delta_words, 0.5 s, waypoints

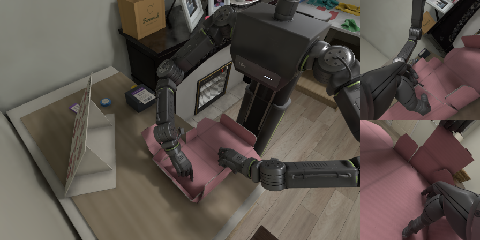R 32 805 455, 1 100 0, 66 -1 -75, 60, tips 14 -11 103, 13 87 105, 5 36 62, -8 34 55, -18 33 49. L 178 683 423, -24 94 26, 65 35 -68, 26, tips 13 -13 91, 13 -66 91, 5 -37 63, -8 -34 56, -17 -32 50. Base. Camera 824, 1 73 68, 100 -2 0

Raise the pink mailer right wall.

R left 1 down 10 away 1 tipaway 0 close 14t498503501i499498500m500500500r500500499l500500500 L right 7 up 17 near 44 tipnear 3 tipright 2 close 1t500499500i500500500m500500500r500500501l499500500 B500500500
